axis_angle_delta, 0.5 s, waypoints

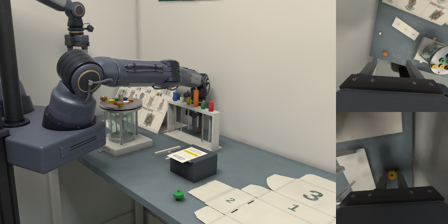R 681 -306 778, 0 0 -100, 92 -40 0, 26. L 462 185 1072, 0 0 -100, -13 -99 0, 82. Base. Camera -710 -932 1290, 84 47 -27, 49 -87 0

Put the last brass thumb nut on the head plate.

right position: -3.2 2.5 17.4; rotation: -0.01 0.01 1.00 26.9; gripper: 0.0
base: 0.0 0.0 0.0
